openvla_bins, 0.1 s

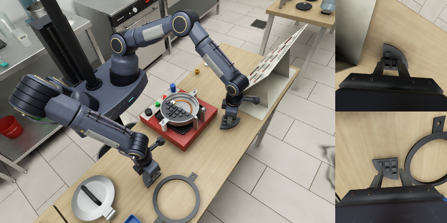R -71 247 851, 12 61 78, 73 48 -49, 46. L 293 32 988, 11 61 78, -33 77 -55, 35. Base. Camera 1692, -12 -61 -78

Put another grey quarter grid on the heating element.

128 128 128 128 128 128 105 126 117 115 128 128 128 0 128 128 128
